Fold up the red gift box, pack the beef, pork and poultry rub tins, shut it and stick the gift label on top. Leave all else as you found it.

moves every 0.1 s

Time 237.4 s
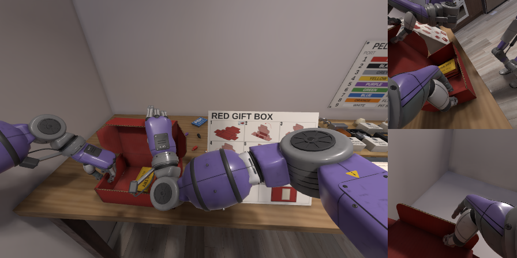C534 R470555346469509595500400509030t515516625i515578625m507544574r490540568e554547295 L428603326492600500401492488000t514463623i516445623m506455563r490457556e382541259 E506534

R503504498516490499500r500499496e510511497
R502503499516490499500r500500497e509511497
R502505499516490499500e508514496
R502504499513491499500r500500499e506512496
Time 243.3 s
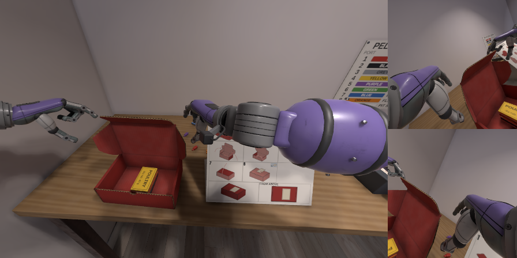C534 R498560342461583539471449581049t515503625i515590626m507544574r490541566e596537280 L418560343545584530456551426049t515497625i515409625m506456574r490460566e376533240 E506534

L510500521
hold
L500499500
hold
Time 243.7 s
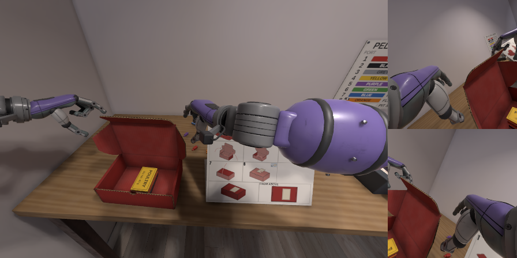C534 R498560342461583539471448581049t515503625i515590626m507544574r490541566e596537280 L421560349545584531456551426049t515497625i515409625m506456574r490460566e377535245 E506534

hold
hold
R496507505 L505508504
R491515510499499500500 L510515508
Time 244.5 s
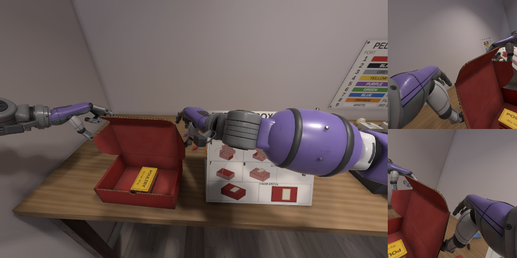C534 R491567344452582530468451581049t514503625i515590626m507544574r490541566e592542282 L428567350553582520453549426049t514497624i515409625m506456574r490460566e379538251 E506534

R487503495492488512500 L513503493490511490500
R487502496492489512500 L513502494491511490500t501500500
R488503493498490509500 L511504490496510491500
R490503489505493506500t502500500 L508504487503508493500
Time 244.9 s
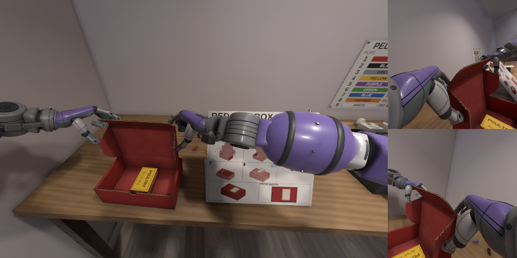C534 R485568341437576517462451578050t514503625i515590626m507544574r490541566e593543282 L434568346566575505449549430049t514497624i515409625m506456574r490460566e381540256 E506534

R493504487508496503500 L504504486507504496500t502499500
R497504488508498501500 L501503488508501498500
R498504490508500500500 L500504490508501498500t503500500
R499504491509500500500t502500500 L500504491508500499500
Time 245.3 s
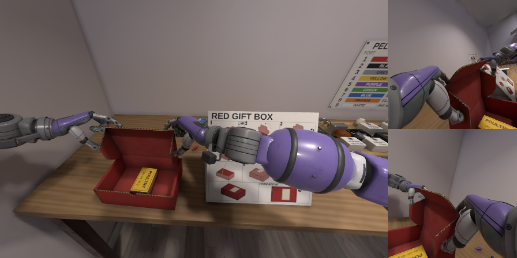C534 R484570337435572524461441571049t515503625i515590626m507544574r490541566e594552279 L434570341569572511449559438049t515497624i515409625m506456574r490460566e379541252 E506534

R499504491509500500500 L501505491508500499500
R499504491509500499500 L500504490509500499500
R499505491508500499500 L500505491509500499500e499519486
R498505491509500499500 L500506491509500499500e500520487
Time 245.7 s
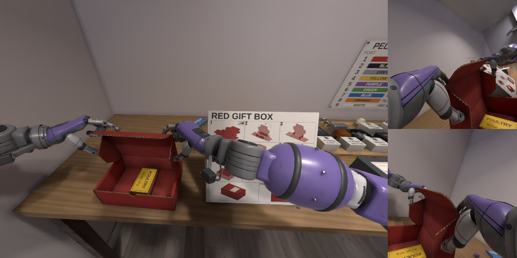C534 R484571333436569533460433563050t515503624i515590626m507544574r490541566e594559276 L434571338569569521449567446049t516497624i515409625m506456574r490460566e378546246 E506534

R498507489511500499500 L500508489511501499500m499500501e501521485
R498509486514500499500m499499500 L499510485514501499500e502525479
R497512483517500499500 L499513483517500498500e506536476
R497514482519500499500 L499515482518500498500t499500500e512545475
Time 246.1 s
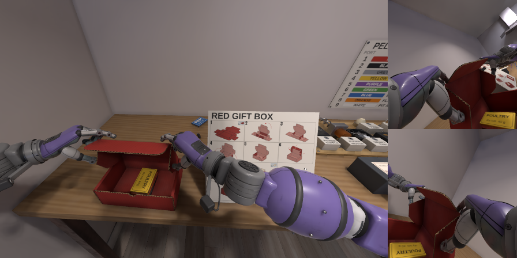C534 R483575328437562548459422547049t516502624i515590625m506543574r490541566e594571270 L433575332570562535451578462049t516497624i515409625m506456575r490460566e379557238 E506534

R497515483519500499500t500501499m500500501 L498516483519500498500e517548478
R497516485519500498500 L499516485519500498500e522548481
R497518486519500498500 L499518486519500498500m501500500e526547485
R497519487519500499500 L500519487518500498500e530545490
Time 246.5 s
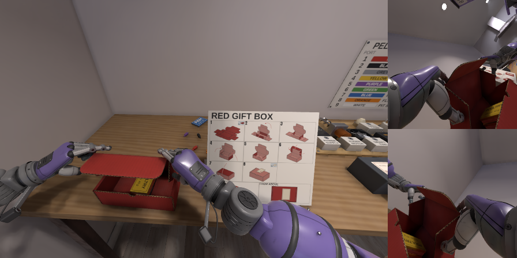C534 R483581322439548563457413524049t515503623i515590626m506543575r490541566e591587257 L432581326572548551453587485049t515497624i515409625m506456575r490460566e388577229 E506534

R498517490515500499500 L501516490515500498500t500499500e526535495
R498511495508500499500t500501501 L502509495e515518499
L502503500502501500500t501499500
Rm501500500 L501501501m500500499
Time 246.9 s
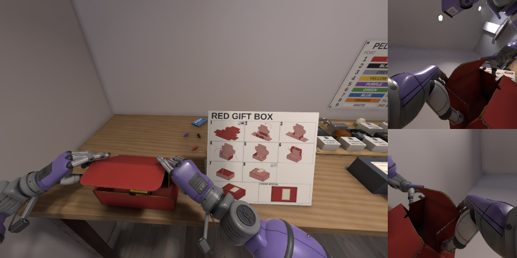C534 R482584320439541568456411515049t515503624i515590626m506543575r490541566e586597246 L432584324572542555454588494049t515498624i515409625m507457575r490460566e394586227 E506534

hold
Rt501500500
Rm500501499 Lm499500500
R502499501
R510493503499500499500 L501501501
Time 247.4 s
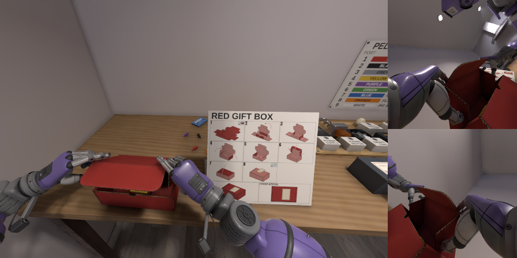C534 R483584320439542567456411515049t515503624i515590626m507544574r490541566e586597246 L432584324572542555454588494049t515497624i515409625m506456574r490460566e394586228 E506534

R515483503497501499500 L501502501e506507501
R511474500491503497500 L501502500e508509501
R504471496486504494500m500499501 L500502500e506507501
R501471494484505492500
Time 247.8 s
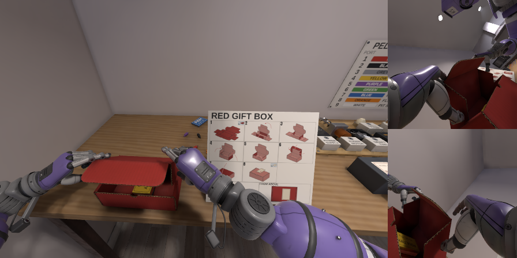C534 R487574320443552564453416526049t516503624i515590625m507544574r490541566e596580259 L432584324572542555454588494049t515497624i515409625m506456574r490460566e396588228 E506534

R499471493483505492500t499500500 L500501500
R497473493482504492500e498448537 Lm501500500
R495477494482504492500e491451534
R492483497483504492500
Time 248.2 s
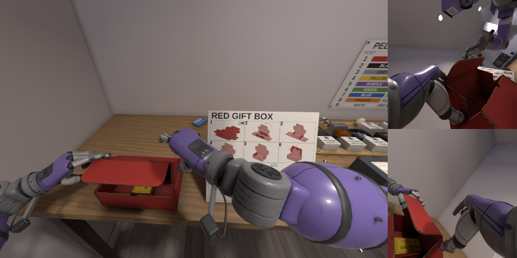C534 R486564317455572552447431549049t515503624i515590625m507543575r490541566e596559275 L433584324572542555454588494049t515497624i515409625m506456574r490460566e397588228 E506534

R489489500483505492500
R487493502483505492500 Li501502500
R486496502483505492500
R486498502483505492500
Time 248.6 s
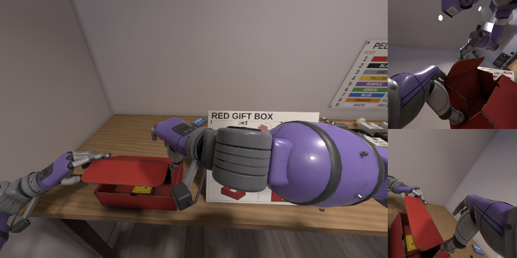C534 R482562317467588535444452568049t515503624i515590625m507543575r490541566e586547285 L433584324572542555454588494049t515497624i515409625m507456574r490460566e397588228 E506534

R486498502483504493500 Li500501501
R486499502483504493500e473478514 Li500501501
R486500502483505493500e472478512
R486500501483505492500e470482511
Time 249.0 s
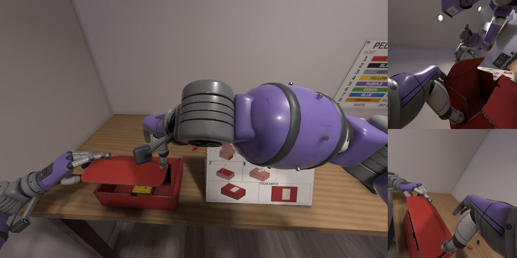C534 R476562316479597514445477580049t515503624i515590625m507543575r490541566e574538291 L433584324572542555454588494049t515497624i515408626m507456574r490460566e397588228 E506534

R486500501483505492500e470486509 Li500503500
R482503501484505493500e467489508
R476504501486504494500
R467509499492502496500
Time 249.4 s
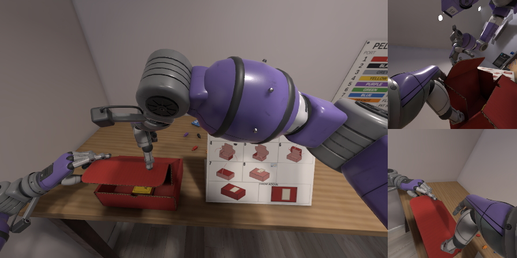C534 R469563316489599491450502586049t515503624i515590625m507543575r490541566e560533295 L433585324572542555454588494049t515497624i515410625m507456574r490460566e397588228 E506534

R462512498 Li501501500
R470518496500500500500
R481522494
R492521496 Lt499500500
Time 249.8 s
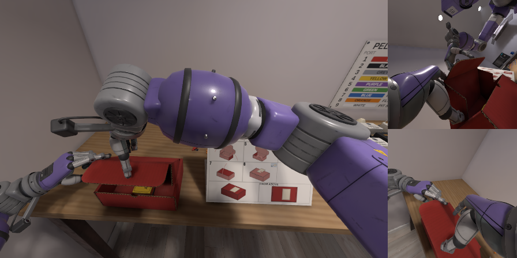C534 R456570314491599488450506587049t515503624i515590625m507543575r490541566e548536296 L433585325572542555454588494049t515497624i515410625m507456574r490460566e397588228 E506534

R498518497
R500510499
Li499500500
Li499499500
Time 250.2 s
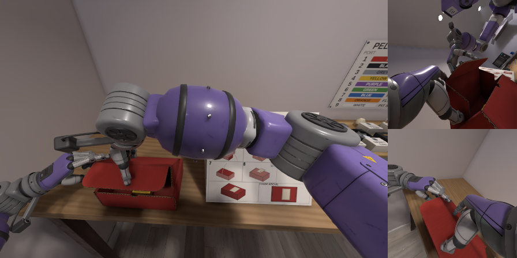C534 R456574314490599489450505587049t515503624i515591625m507543575r490541566e548539296 L433585324572542555454588494048t515497624i515410625m507456574r490460566e397588228 E506534

hold
Rt501500500 L498499501t500496500i500504500
R500501500i501500500 L490493503499500501500t500494500i500505500e499499505
L482489506497500504500i500505500e496495509
L484492512493499508500t500495500i500505500
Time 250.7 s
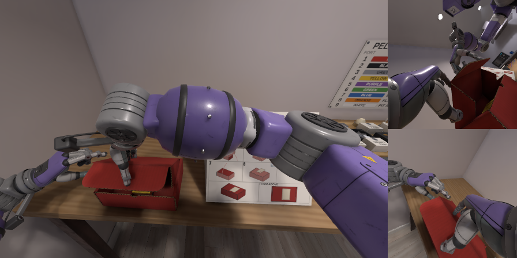C534 R456574314490599489450505587050t515502624i515591625m507543575r490541566e548539296 L429582326571545554452587492041t515492624i515414625m507456574r490460566e396587230 E506534

L490498517489499512500t500495500i500505500
L494501519488498515500t500499500i500502500
Rt500501500 L496502519488498515500t501488499i501512499m500500499r500500499
Rt499501500 L498503519488499515500t500499500i500501500m499500500r500500501
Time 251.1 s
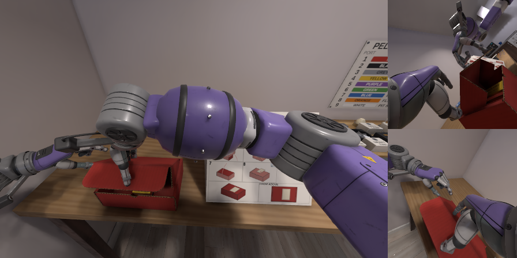C534 R456575314490599489450505587050t516503624i515591625m507543575r490541566e548539296 L425583333560566546436574478033t515487624i515420625m507456574r490460566e388577237 E506534

L500503519488501515500t501492500i501508500m500500499r500500499
L505503518489503514500t500504500i500495500m500500501r500500501
L511503517489506513500t500503500
L515503516490509513500
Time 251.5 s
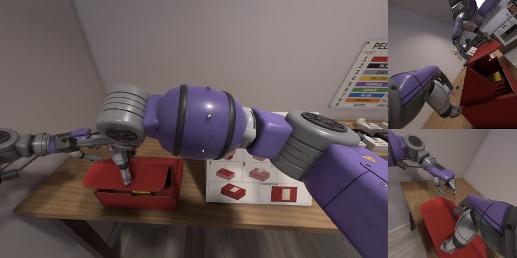C534 R456575314491599489450505587049t515503624i515591625m507543575r490541566e548539296 L427585340546583531421554470031t515485624i515421625m506456574r490460566e385566249 E506534

Ri499500500 L518503516491510512500
L520503516490510512500
L521504516490511512500
L520503515491511512500
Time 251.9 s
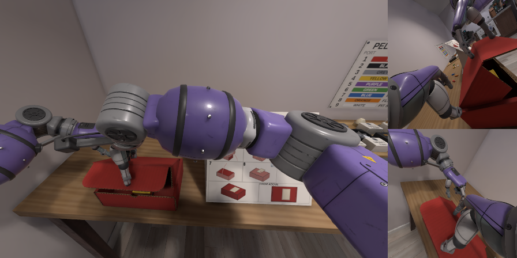C534 R456575313491599489450505587049t515503624i514591625m507543575r490541566e548539296 L434587346534593511409535477033t515486624i515420625m506456575r490460566e393564267 E506534

L521504516491511512500
Ri501499500 L521504516490511512500e531484542
L522504516490512512500e535480542
L522504516490512513500
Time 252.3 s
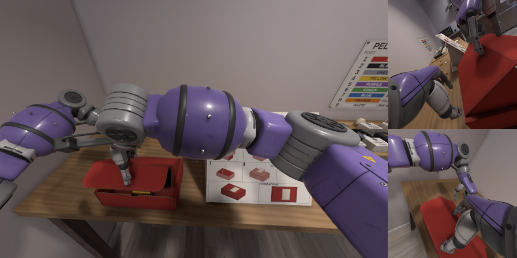C534 R456575313491599489450505587049t515503624i515591625m507543575r490541566e548539296 L442589352518598493402517490033t515486624i515420625m506456575r490460566e406558285 E506534

L522506513491511512500
Rt500500501 L526511509492509511500
L527517503494507508500
L527523496
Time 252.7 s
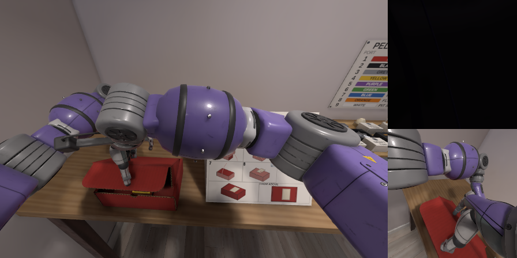C534 R456574313491599489450505587049t515503625i515591625m507543575r490541566e548539296 L452594355501598480400501502033t515487624i515420625m506456575r490460566e423552297 E506534

L525524492
Rt500500499 L514516494
Rt500501500i500495501m500500499r500500499 L505505498
Rt500507500i500490501m500500497r500500497 L500501500500500500500
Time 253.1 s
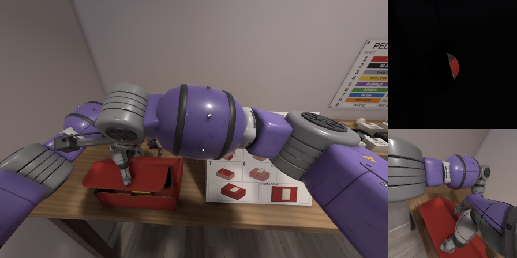C534 R456574313491599489450505587049t515503625i515590625m507543575r490541566e548539296 L459600353500598479400500503033t515487624i515420625m506456575r490460566e424557296 E506534

Rt500510500i500488500 L500500500
Rt500506500i500493500m500500497r500500497 L500500499
R502501499i500499500m500500497r500500497 L501502497
R503501499500499500500t500499500i500503500m500500497r500500497e505497500 L501505495
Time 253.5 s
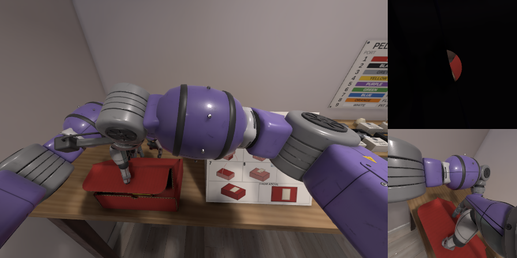C534 R456575313490599489450505587038t515510625i515583626m507543571r490541562e548539296 L459601352499598479400500503033t515487624i515420625m506456575r490460566e423558295 E506534

R504500499500498500500t500497500i500503500m500500497 L501506493
R504501500t500496500i500503500r500501499 L501505493
R503506503502499501500i500503500m500500501r500500501 L501503496
R502511507504500502500t499497500
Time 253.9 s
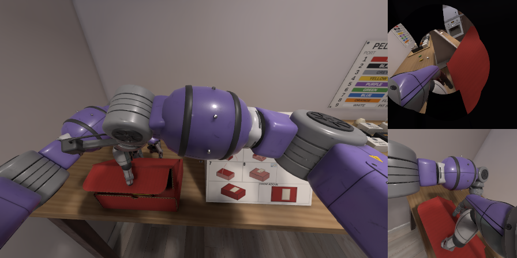C534 R457576314490599490448504586044t516507625i515587626m507543568r490541561e550539296 L459603350499598479400500503033t515487624i515420625m506456575r490460566e421560293 E506534

R502513510504500503500t499498500i500502500m500500503r500500502 L500501500
R502512511504500503500r500500502
R502510512504500502500
R501509513504500502500t498504500i500495500m500500501
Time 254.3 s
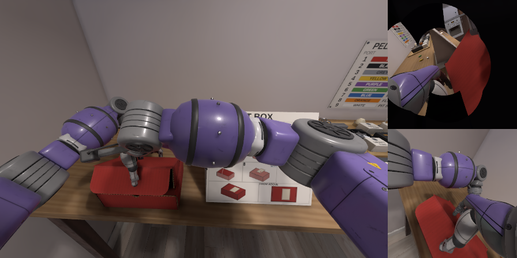C534 R458580318486599495448497586050t517501625i515589626m507543571r490541563e553542295 L459603350499598479400500503034t514487624i515420625m506456575r490460566e421560293 E506534

R502509514505500503500t498513500i501485499m500500499r500500499
R502509513506500504500m500500498r500500498
R503511506509500505500i500492500m500500497r500500497 Li500500501
R502515498510500505500i500496500m500500497r500500497 Lt502500501
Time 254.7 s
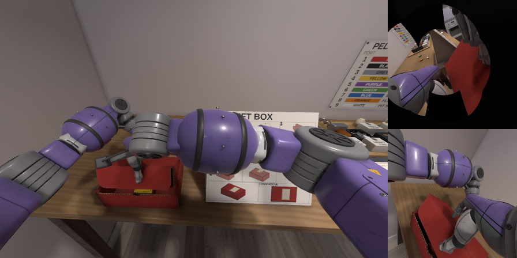C534 R458583322481598504449487585044t517502624i516579625m507543569r490541561e556547295 L459603350499598479400500503034t514487624i515420625m506456575r490460566e421560294 E506534

R501517495509500505500t498510500i500499500r500501498
R501517494506500503500t499507500m500501499
R500517494i500501500m500500501r500500501e502510498
R499516495499500499500t499506500m500500502r500499502e499506499 Lt503499500
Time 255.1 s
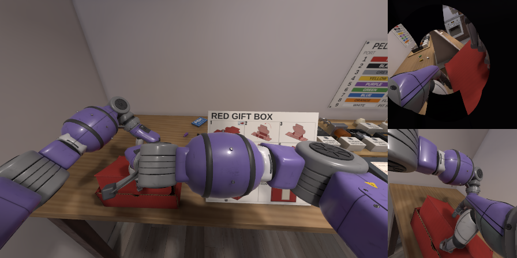C534 R458588319476596513450476583044t518504624i515581625m507544567r490542560e559553293 L459603350499598479400500503034t514487625i515420626m506456575r490460566e421560294 E506534

R499511498t497505500m500500503r500499503e498504499
Re499501500
Rm500500502r500500502 Li501500499
hold
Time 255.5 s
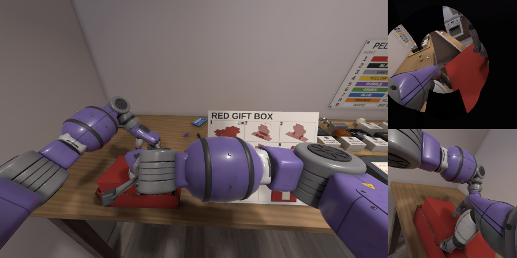C534 R458590318476596513450476583043t517504624i515581625m507544570r490541563e558553293 L459603350499598479400500503034t514487625i515420626m506456575r490460566e421560294 E506534

R500502501498500498500t498503500m500500502r500500501
R500500500493499495500r500500501 Lt503499499
R499497499488498492500r500500501
R499494498486498491500i500499500
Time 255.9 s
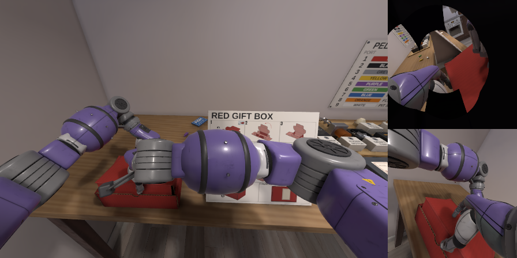C534 R458590318481598504448487584043t516505624i515583625m507544572r490541564e556550294 L459603350499598479400500503033t515487624i515420625m506456575r490460566e421560293 E506534

R499494497485498491500r500500501
R499497497485497491500 Lt502500500
R499501498487497492500t499497500i500506500 Li499500500
R499509498492498495500t500496500i501507500m499500502r500500502 Lt498500501
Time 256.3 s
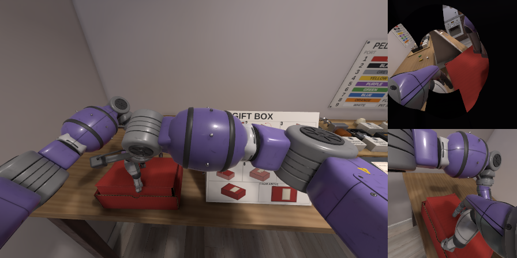C534 R459588316494598484445510583043t515507624i514585625m507544572r490541565e550545295 L459603350499598479400500503033t517486624i515420625m506456575r490460566e421560293 E506534

R499513499i501508500
R500510500499500499500t500498500i501507500
Ri500506500 Lt499500500
hold
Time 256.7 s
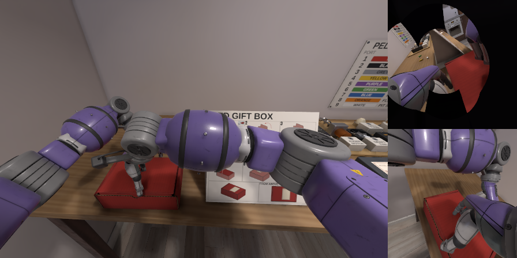C534 R458591316496598481444514582050t515503624i515593625m506544574r490541566e549546295 L459603350499598479400500503033t515487625i515420625m506456575r490460566e421560293 E506534

R500500500i500503500
hold
Ri500501500
Ri500499500
hold
R499502500i499498500
R499505500
R499508500i499498500
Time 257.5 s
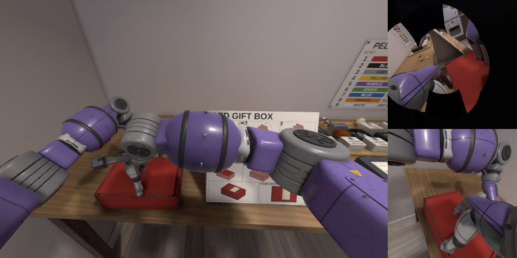C534 R458592316496598481444514582050t515503624i515592625m506544574r490541566e549547295 L459603350499598479400500503033t515487625i515420625m506456575r490460566e421560293 E506534

R500510500500500500500 L500501501
R500508500i500498501
R500505500
R500501500 L500498502
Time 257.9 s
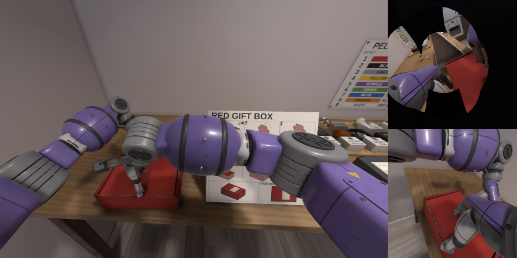C534 R458594316495598482444512582049t515503624i514591626m506544574r490541566e549548295 L459603350499598479400500503033t515487625i515420625m506456575r490460566e421560294 E506534

R501493500i501499500 L499492507
R502482500 L498483510
R505470501500501500500 L496471508
R514468502502502500500i500501500 L492463503501500501500
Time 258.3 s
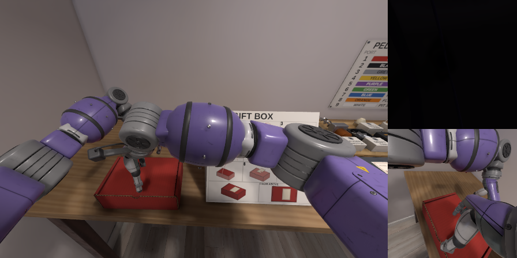C534 R460585316496598482445513582049t515503624i515590626m506544574r490541566e550544295 L458594353499598479400500503033t515487625i515420625m506456575r490460566e424555296 E506534

R530478505505505501500e529486500 L488462498502499501500
R543488507507507501500 L485467492505497501500
R549493508508508501500 L481474482509494502500
R548494507508508501500 L477481474512492502500
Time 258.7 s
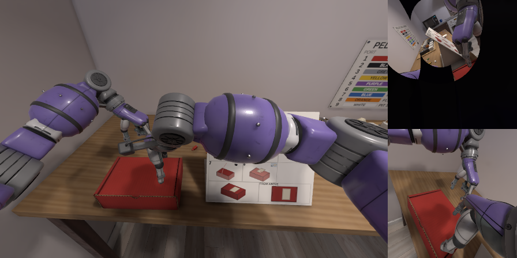C534 R477579319492599493454503589049t515503624i515591626m506544574r490541566e565541294 L451581348497599489400497497033t515487625i515420625m506456575r490460566e413553291 E506534

R550494507509508501500 L475483470514491502500
R541495506507506501500 L477485470514491503500e453497456
R523497504 L477485471513491503500
L480487476511493502500
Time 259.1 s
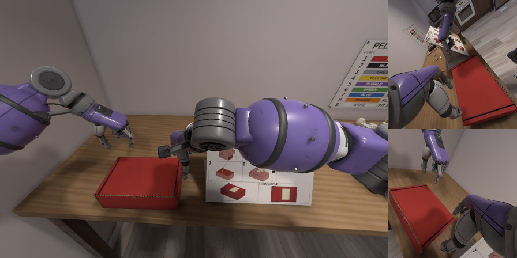C534 R491578322491600502460495591049t515503624i515591626m506544574r490541566e580541289 L441574337493599510402495483033t515487625i515420625m506456575r490460566e392553273 E506534

R499501500 L488494487
hold
hold
hold
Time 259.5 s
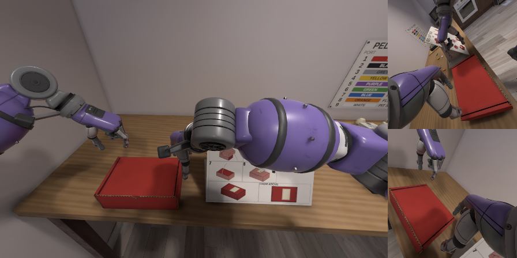C534 R491578322491600501460495591049t515503624i515591626m506544574r490541566e580541289 L439573335493599512402495481033t515487625i515420625m506456575r490460566e388551267 E506534

hold
B499497499
B499494498
B499489496
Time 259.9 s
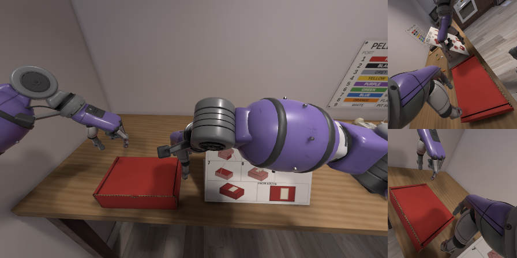C534 R491578322491600501460495591049t515503624i515591626m506544574r490541566e580541289 L439573335493599512402495481033t515487625i515420625m506456575r490460566e388551267 E506534

B498486495
B497482494
L501499499 B497479493
B496475491
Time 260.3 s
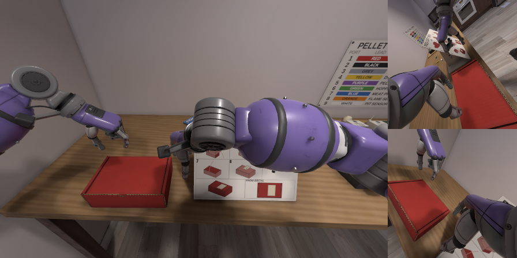C534 R491578322491600501460495591049t515503624i515591626m506544574r490541566e579541289 L439573335493599512402495481033t515487625i515420625m506456575r490460566e387551267 E506534

B496473490
B496471489
B495469489
B494466488
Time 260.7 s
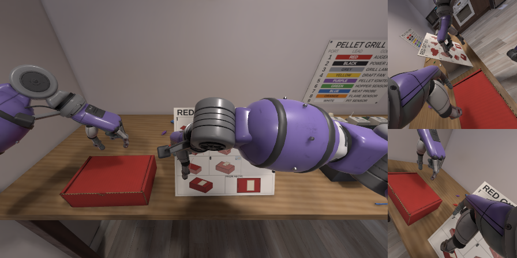C534 R491578322491600501460495591049t515503624i515591626m506544574r490541566e579541289 L439573335493599512402495481033t515487625i515420625m506456575r490460566e387551267 E506534

B494464487
B495462486
B494461486
B494461486
